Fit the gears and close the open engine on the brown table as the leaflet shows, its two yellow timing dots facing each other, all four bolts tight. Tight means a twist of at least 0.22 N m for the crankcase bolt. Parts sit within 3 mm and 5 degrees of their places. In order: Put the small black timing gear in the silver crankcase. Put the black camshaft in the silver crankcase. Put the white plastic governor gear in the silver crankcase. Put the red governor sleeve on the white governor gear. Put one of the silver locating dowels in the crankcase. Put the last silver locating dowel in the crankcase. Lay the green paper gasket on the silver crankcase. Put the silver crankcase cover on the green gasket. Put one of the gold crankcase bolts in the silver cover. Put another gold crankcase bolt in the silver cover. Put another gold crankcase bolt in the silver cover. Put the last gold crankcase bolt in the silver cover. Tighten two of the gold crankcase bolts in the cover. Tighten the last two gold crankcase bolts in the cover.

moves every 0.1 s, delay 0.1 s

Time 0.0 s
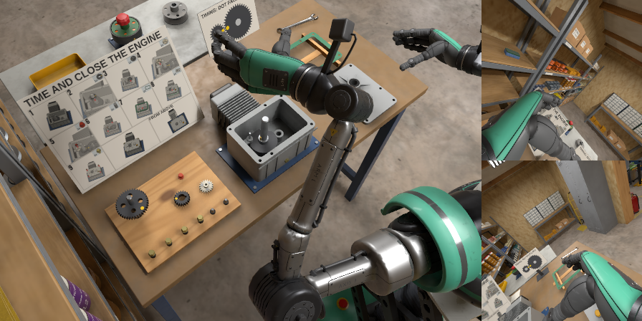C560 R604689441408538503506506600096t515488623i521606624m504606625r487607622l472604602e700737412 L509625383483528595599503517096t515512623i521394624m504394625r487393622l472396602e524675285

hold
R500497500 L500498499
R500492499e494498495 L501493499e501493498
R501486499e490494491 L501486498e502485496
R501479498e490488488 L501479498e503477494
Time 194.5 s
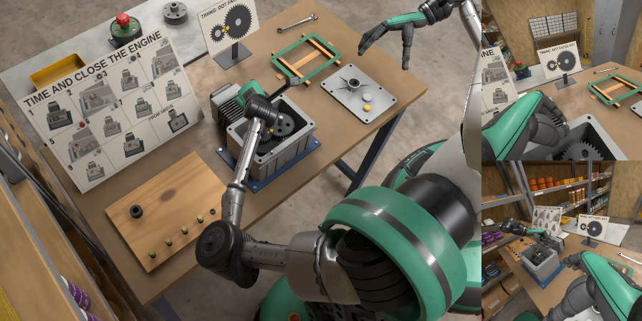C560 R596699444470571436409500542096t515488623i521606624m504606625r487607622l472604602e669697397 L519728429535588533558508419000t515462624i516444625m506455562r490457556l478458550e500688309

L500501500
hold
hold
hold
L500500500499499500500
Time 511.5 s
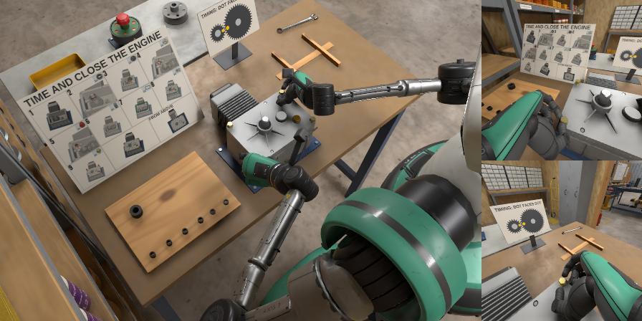C560 R531730438445582518531500595011t517529606i518566608m506544574r490540566l479539559e634690416 L517732384513582555597501475000t519463605i518440606m506456567r490458559l479460553e501690273

Lt500489495i502511495m500500499
hold
Lt500488494i502512494r500500499l500499499
hold
L502504502499501500500t500487493i503513493m500500499
L501504502499504500500
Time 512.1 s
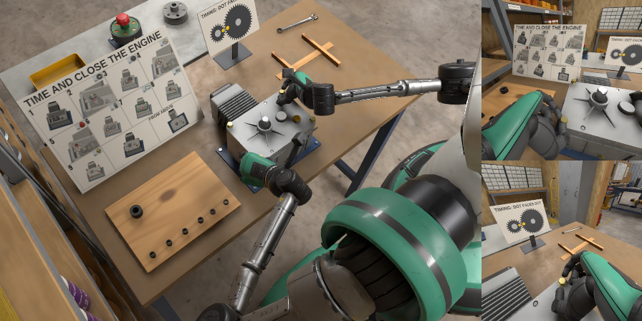C560 R531730438445582518531500595011t517529606i518566608m506544574r490540566l479539559e634690416 L517732384516582555595502470000t519463605i518440606m507456566r490458558l478459553e500688271

L501504503499507499500t500486492i502515492m500500499r500499499l500500499
L501503503500509499500
L502503503500509500500t500485492i498517490m500499499
hold
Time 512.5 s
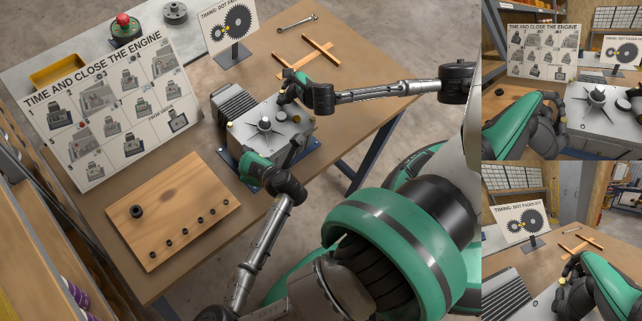C560 R531730438445582518531500595011t517529606i518566608m506544574r490540566l479539559e634690416 L517732384521582554593501463000t518463604i527440608m507456565r490457557l478459552e498686270

Lt504484492i496517489m500500499r499500499
hold
hold
L500506500499501500500
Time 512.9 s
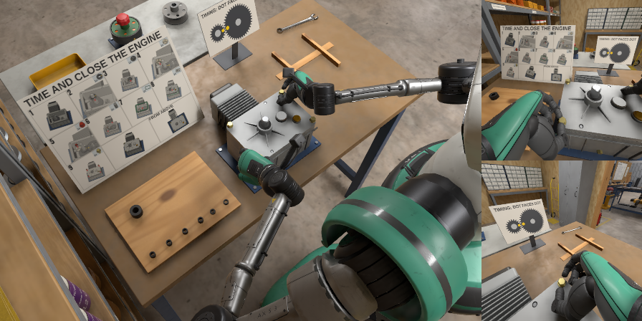C560 R531730438445582518531500595011t517529606i518566608m506544574r490540566l479539559e634690416 L517731384523582553591502459001t516463605i518439607m507455563r490457557l478459552e498685269

L500506500499504500500
L500505500499506500500
L500506500499508499500
L501506501499508499500
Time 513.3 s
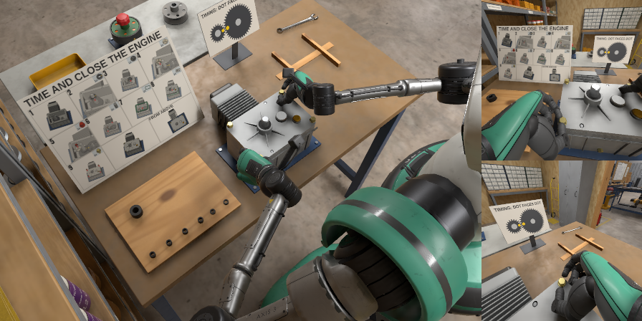C560 R531730438445582518531500595011t517529606i518566608m506544574r490540566l479539559e634690416 L517731384525582551589502454001t517463605i518439607m507455563r489457556l478459552e496682268

L501505501499506500500
hold
hold
L502505501500504500500
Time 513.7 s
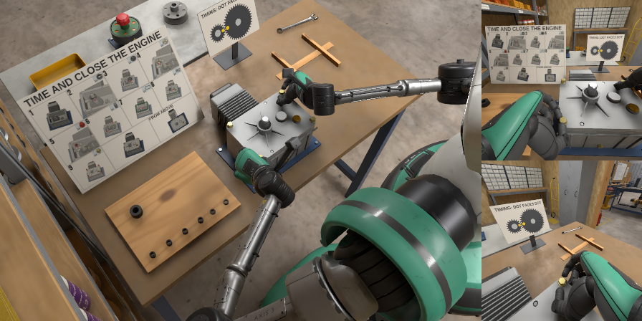C560 R531730438445582518531500595011t517529606i518566608m506544574r490540566l479539559e634690416 L517731384529582549585501448001t518464605i518439607m507455563r489457556l478459552e495681268

L501505501500507499500
L501505501500509499500
L502505501499508500500
L502505501499505500500t503482490m500500499l500499499
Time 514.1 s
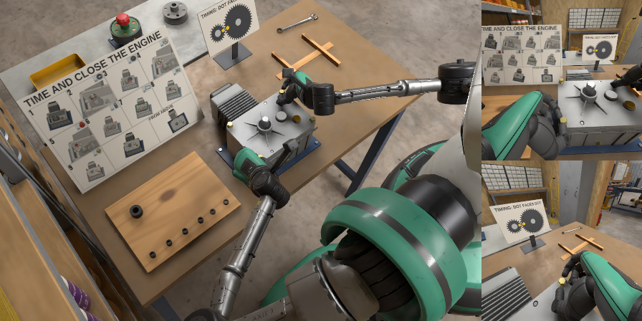C560 R531730438445582518531500595011t517529606i518566608m506544574r490540566l479539559e634690416 L516731384533582548582501442002t518464606i518439607m507455563r489457556l478459552e494679267

hold
hold
L502505502499504500500
L502505502499508500500
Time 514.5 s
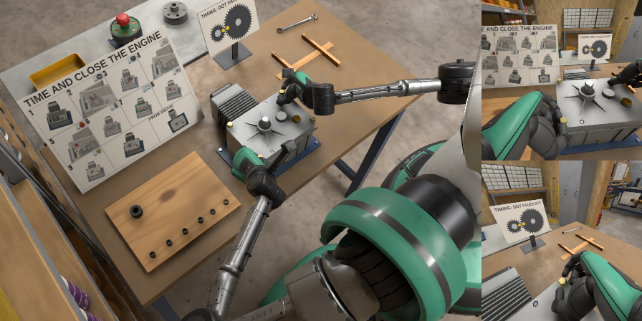C560 R531730438445582518531500595011t517529606i518566608m506544574r490540566l479539559e634690416 L516731384535582546579501439002t519464606i518439607m507455562r489457556l478458551e494678267

L502505502500509500500t502482489i503516491e495493502
L503505502500508500500
L503504502500506500500
hold
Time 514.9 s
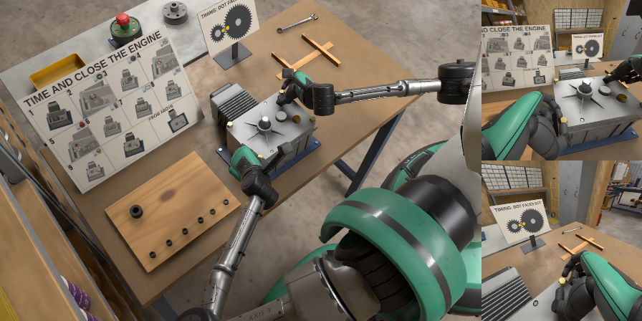C560 R531730438445582518531500595011t517529606i518566608m506544574r490540566l479539559e634690416 L516732384539582542572501431002t521465606i520439607m507455562r489457556l478458551e492674267

hold
L504501502
L504499502t499486492i501513494
Lt500495498i500505498
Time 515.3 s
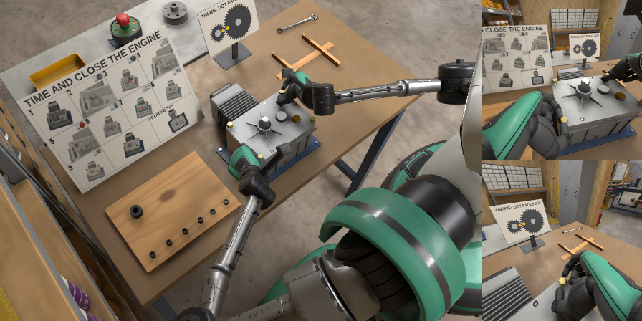C560 R531730438445582518531500595011t517529606i518566608m506544574r490540566l479539559e634690416 L516732384540582542571501430002t521465606i520439607m507455562r489457556l478458551e491674267

Lt501501500i500500499
Lt501502500i500499500
Lt501503500i500498500
Lt500503501i500497500
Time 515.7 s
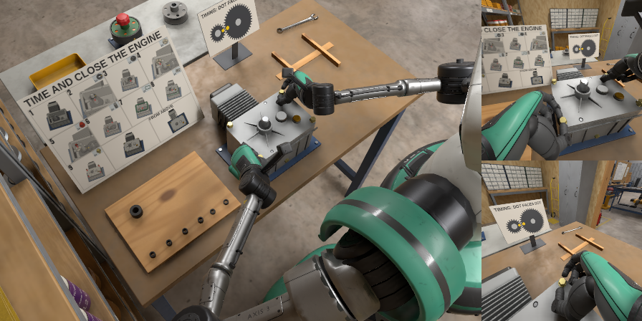C560 R531730438445582518531500595011t517529606i518566608m506544574r490540566l479539559e634690416 L517731384540582541571501429004t520465606i519438607m507455562r489457556l478458551e491674267

Lt500503501i500497500
Lt501502500
Lt500503500m500501503r500501502l501501502
Lt498502500i499500501m500501506r501503504l500501502
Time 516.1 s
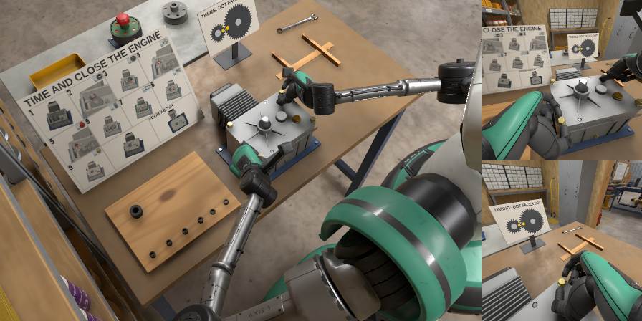C560 R531730438445582518531500595011t517529606i518566608m506544574r490540566l479539559e634690416 L517732385540582541571501429009t521469606i519435607m507455562r489457556l478458551e491674267

Lt497502500m500500507r500502506l501502505
Lm500500506r500501504l500501503
Li499500500m500500505r500501503
Lr500500502l500500502
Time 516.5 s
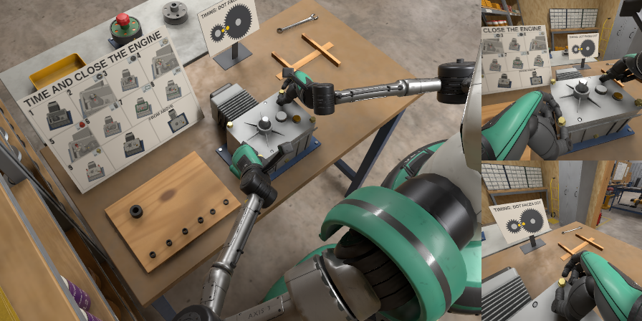C560 R531730438445582518531500595011t517529606i518566608m506544574r490540566l479539559e634690416 L517731385540582541571501429011t518471606i518435608m507456571r490460562l478460555e491674267

Lr500500502
Li499499500
R500498500 L500499500l501500501
R500496500 L500496500
R500493500500499500500 L500493500500499500500
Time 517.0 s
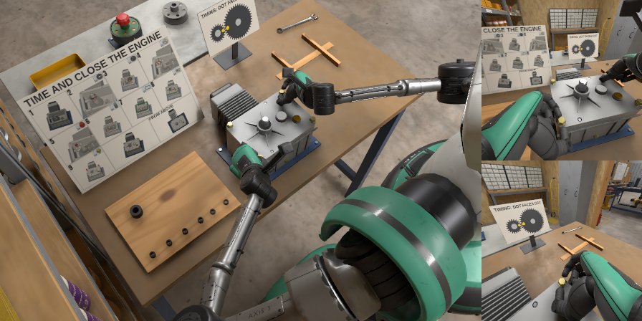C560 R531730438445582518531500595011t517529606i518566608m506544574r490540566l479539559e634690416 L517731384540582541571501429011t518471606i518435607m507456573r490460564l478460557e491674267

R500490500500497500500 L500489500501498499500r500500501l500501501
R500490501500494502500 L500489499503496497500m500500501
R501491501501490504500 L500490498505493495500
R502494501501486505500 L499493497506490494500r500500501l501500501
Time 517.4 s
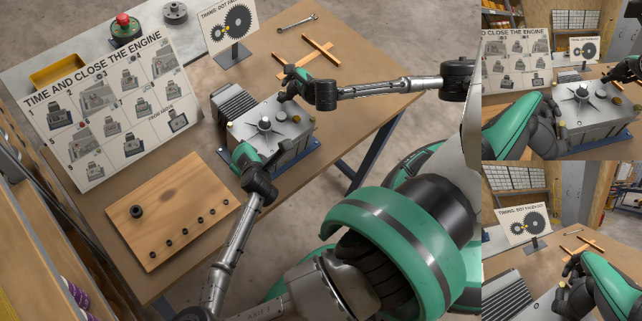C560 R531726438444581516527500596011t517529606i518566608m506544574r490540566l479539559e636689417 L517728384540581544573501431011t518471606i517434607m507456573r490460565l478461558e491673266

R502496501501483506500 L499494498507488494500t499500500
R502498502500482506500 L499496497508487494500
R502498503500482506500 L500496497509487494500
R502497502500482506500e524484506 L500496497509488494500
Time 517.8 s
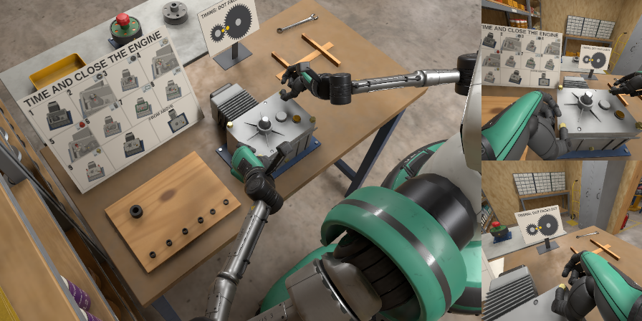C560 R531725438436577503506500600011t517529606i518566608m506544574r490540566l479539559e646686419 L516725384538573557583501444011t517471606i517434607m507456574r490460566l479461559e494675262

R502498502499482506500 L500496498509488494500
R501498502499481506500 L500497498510487494500e511512493
R501498503498481506500 L500497498510486495500
R501498503498482506500 L500497498510487496500
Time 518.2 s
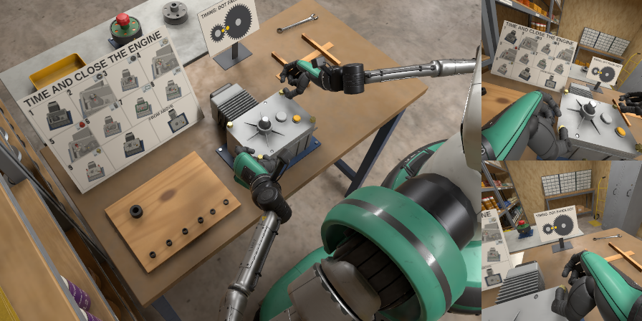C560 R531724439432572486480500598011t517529606i518566608m506544574r490540566l479539559e654680421 L516723383532561572591500459011t517471606i517434607m507456574r490460566l479461559e499679259

R502498503498483506500 L501496498509489497500
R501498502498482506500 L501498498507491497500
R500498502497481506500 L500498499506493498500
R500498503497483505500
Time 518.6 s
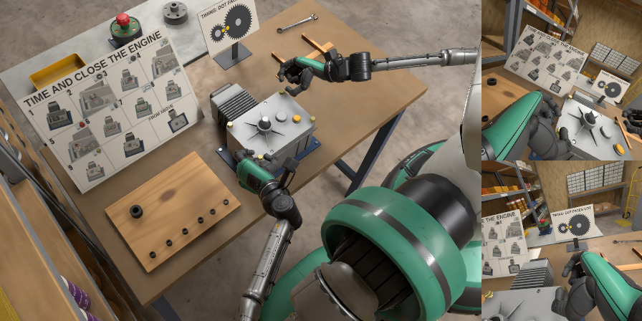C560 R532723438432565467456500590011t517529606i518566608m506544574r490540566l479539559e658673424 L516721383523550583597500474011t517471606i517434607m507456574r490460566l479461559e504685257

R500498504497488504500
R498498500497491503500
R498498500498491502500
R499498502499490503500
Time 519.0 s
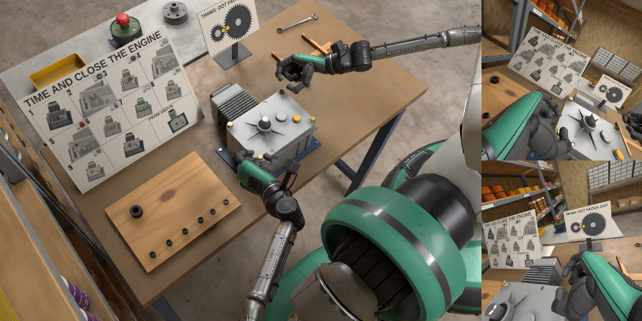C560 R531722438436559451440501580011t517529606i518566608m506544574r490540566l479539559e654661430 L516721383520548586597500477011t517471606i517434607m507456574r490460566l479461559e505686257

R502498507499489503500
R503499505497487502500
R502498504496484502500e467480502
R501498502496482503500e471494500
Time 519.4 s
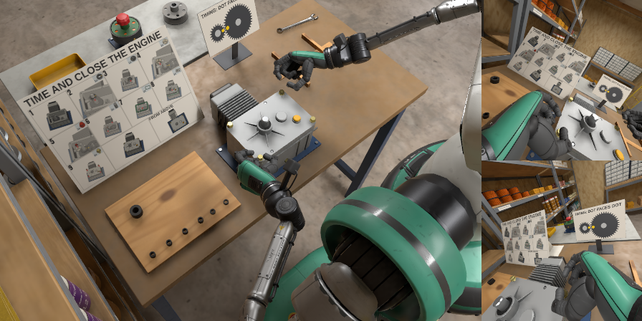C560 R532721439442555441428499570011t517529606i518566608m506544574r490540566l479539559e640643435 L516721383520548586597500477011t517471606i517434607m507456574r490460566l479461559e505686257

R500499501496483503500e476504499
R499499500496485502500e479510499
R499500500496489501500
R500499500497492501500
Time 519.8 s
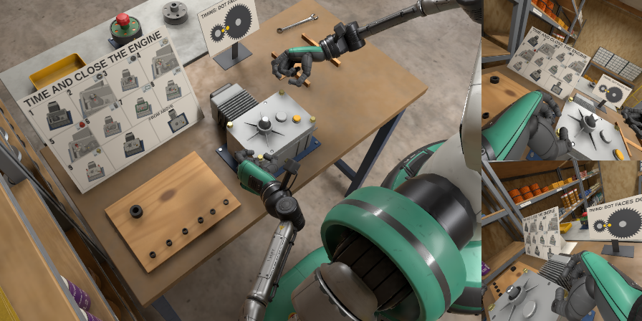C560 R532720440455550426414500552011t517529606i518566608m506544574r490540566l479539559e630643434 L516721383520548586597500477011t517471606i517434607m507456574r490460566l479461559e505686257

Re498505499
hold
hold
hold
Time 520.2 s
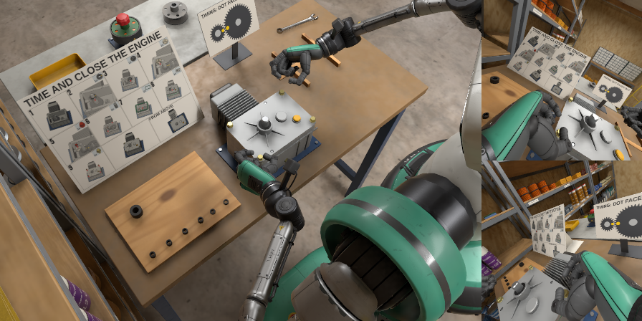C560 R532720439460547421411500545011t517529606i518566608m506544574r490540566l479539559e627645434 L516721383520548586597500477011t517471606i517434607m507456574r490460566l479461559e505686257

hold
Lt501501501i500499502
Lt501507509i498491511
R500500500 Lt502518517i497477517
Lt500529516i498469513
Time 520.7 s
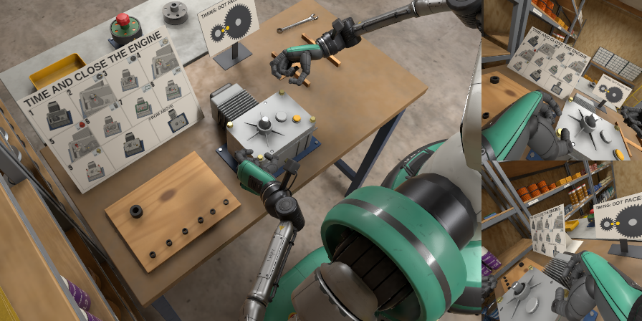C560 R532720439460547421411500545011t517529606i518566608m506544574r490540566l479539559e627645434 L516721383520548586597500477019t518476613i516427616m507456574r490460566l479461559e506686257

Lt499529507i500476504
Lt497521500i501488499
Lt497511498i501493498
Lt498505499
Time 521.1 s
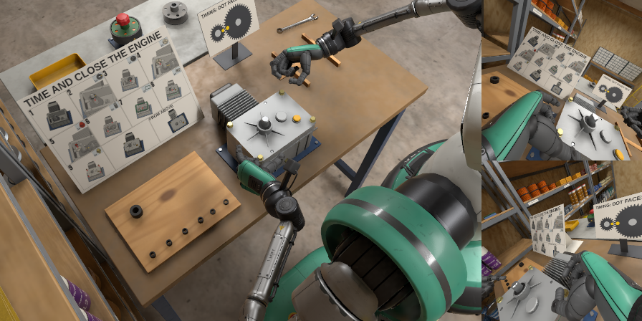C560 R532720439460547421411500545011t517529606i518566608m506544574r490540566l479539559e627645434 L516721383520548586597500477067t517509624i515398624m507456574r490460566l479461559e506686257

hold
Li500499500
hold
Rt500499502i499501503
Rt501492510i498510512
Rt501479517i497525517
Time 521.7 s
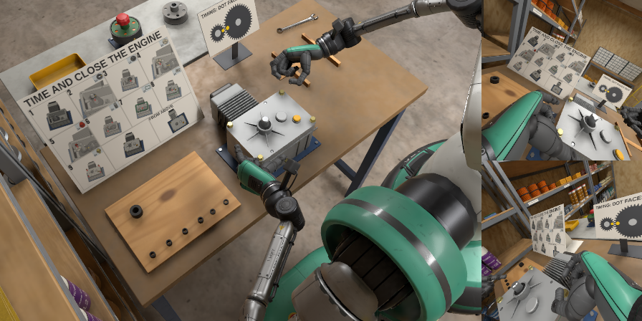C560 R532720439460547421411500545013t517528608i517567610m506544574r490540566l479539559e627645434 L516721383520548586597500477072t515512623i515394623m507456574r490460566l479461559e505686257

Rt499468514i498533511
Rt498470506i500526503
Rt498481500i501513499
Rt498491498
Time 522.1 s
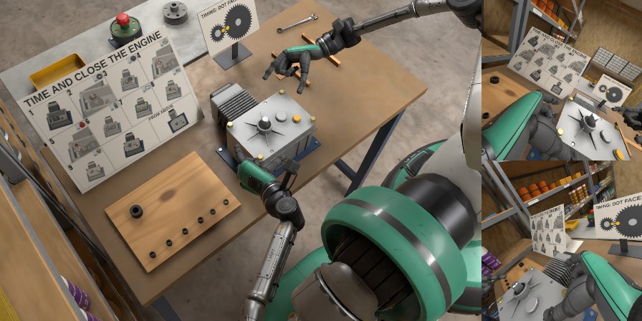C560 R532720439460547421411500545066t516493624i515603624m506544574r490540566l479539559e627645434 L516721383520548586597500477072t515512623i515394624m507456574r490460566l479461559e505686257

Rt499497499
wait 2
Rt500503501i500499500 Li500503501
Rt500511502i500494501 Lt500495501i500512502
R500500500t500516501i500490500 Lt500489501i500517501
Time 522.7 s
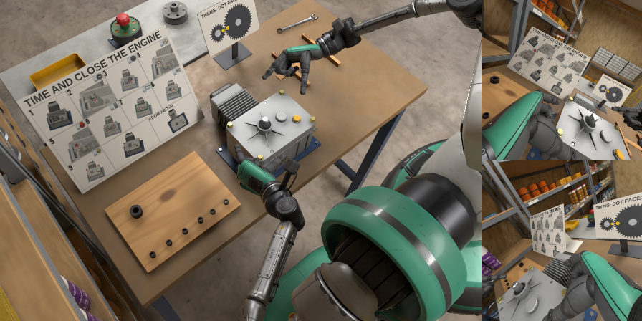C560 R532720439460547421411500545070t515488623i515602625m506544574r490540566l479539559e627645434 L516721383520548586597500477071t515512623i515395624m507456574r490460566l479461559e505686257

R500501500i500492499e502503500 Lt500487501i500514501
Rt500509500i500494499e502503500 Lt500488500i500511500
R500500500t500510500i500493500 Lt500488500i500512500
Rt500513500i500488500 Lt500488500i500511500
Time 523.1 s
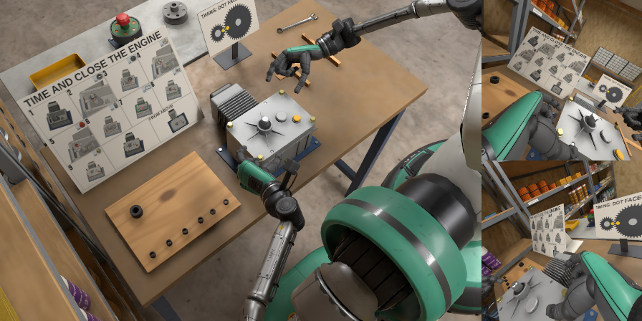C560 R532720439460547421411500545047t515505624i515590625m506544574r490540566l479539559e628646434 L516721383520548586597500477048t515498625i515414626m507456574r490460566l479461559e505686257

Rt500511500i500489500 Lt500488500i500512500
Rt500509500i500490500 Lt500490500i500512500
Rt500508500i500488500 Lt500491500i500505500
Rt500509500i500489500 Lt500491500i500504500
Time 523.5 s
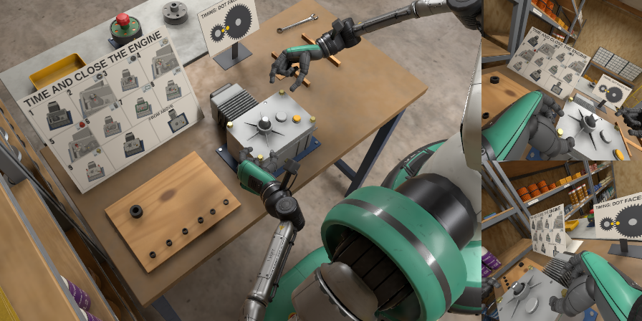C560 R532720439460547421411500545025t515519625i515575626m506544574r490540566l479539559e628646434 L516721383520548586597500477023t515482625i515431626m507456574r490460566l479461559e505686257

Rt500503500i500494500 Lt500498499i500505499
Rt500504500i500497500 Lt501488497i502517496m500500498r500499498l500500499
Rt500503499i500495499 Lt500496500i500501500m500500501r500499500l500500501
Rt500509498i501490498m500500498r500501498l500500498 Lt500492499i500505499m499500500r500500499l500500499
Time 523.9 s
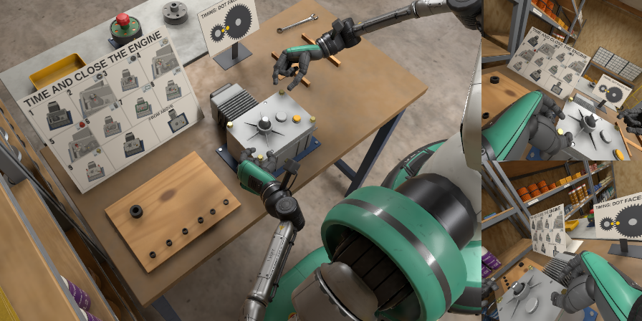C560 R532720439460547421411500545015t515526625i515567626m506544574r490540566l479539559e628646434 L516721383520548586597500477008t516472623i516442624m507456573r490460565l479461559e505686257

Rt500501500i499500500m500500501r500501500l501500500 Lt501483495i502512495m500500497r500500497l500500498
Rm500500501r500500501l500500501 Lt499502501i499494501m500500501r500500501l500500501
R500500500i499505501 L500501500i498489503m500500502
R500501500i500502500 Lm500500502r500500502l500500502
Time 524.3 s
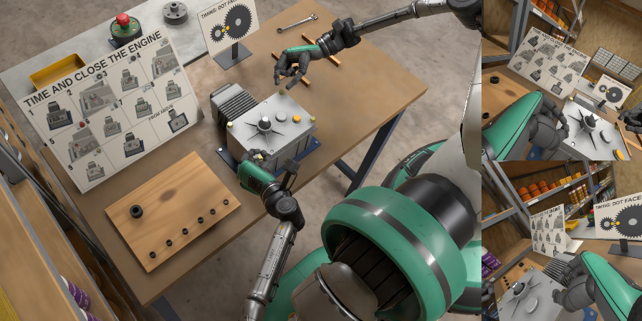C560 R532720439460547421411500545010t515529624i515564625m506544574r490541566l479539559e628646434 L516721383520548586597500477000t516462621i517446622m506456572r490460564l479461558e505686257

R500503500e503507500 L501502499
R500503500e504508500 L501502499
R500503500e504508500 L501503500
R500502501e502506500 L500502500500499500500
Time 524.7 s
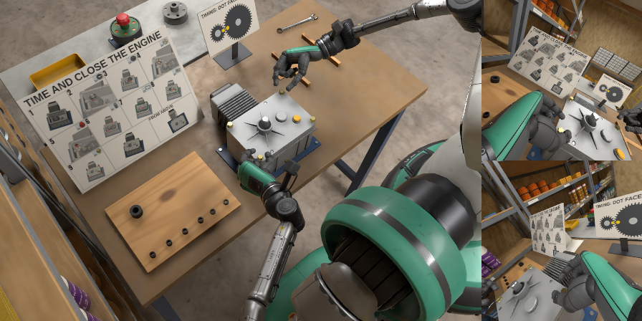C560 R532721439460547421411500545012t515528625i515566625m506544574r490540566l478539560e628648434 L516722383520548586597500477012t515472624i515434626m506456574r490460566l478461560e506686256

R500503500e501506500 L500503500
R500503500e503505499 L500503500
Re502506500
R500503500 L500502500
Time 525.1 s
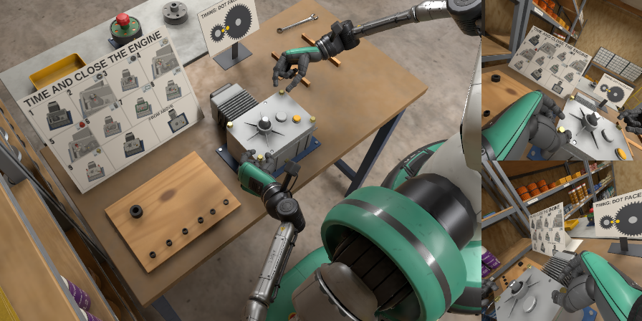C560 R532723439460547422411500545012t515528625i515566625m506544574r490540566l478539560e630651434 L516723383520548586597500478012t515472624i515434626m506456574r490460566l478461560e506687257

L500502500
R500501500e502505500
R500500500
hold
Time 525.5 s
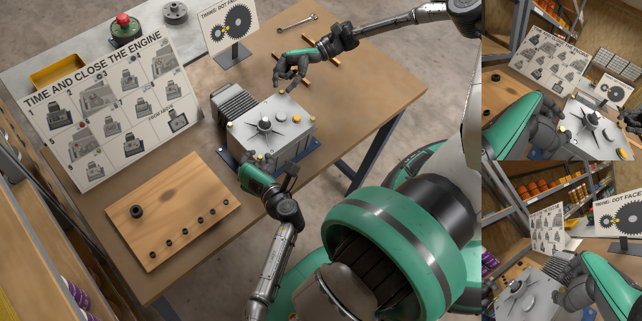C560 R532723440460547421411500545012t515528625i515566625m506544574r490540566l478539560e630652433 L516724383520548586597500478012t515472624i515434626m506456574r490460566l478461560e507687257

hold
R500500500
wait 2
R500500500 L500501500
R500501500e503504499 L501502500
R500503500e503508499 L501504499
